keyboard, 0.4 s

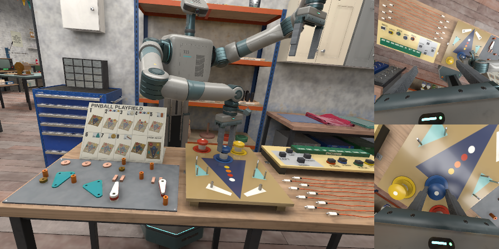R 205 356 806, 0 100 0, -83 0 -56, 57. L 483 -81 839, 0 100 0, -87 0 -49, 128. Base. Camera 452, 2 30 95, 100 -7 0

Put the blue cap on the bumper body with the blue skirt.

R> f6 x10
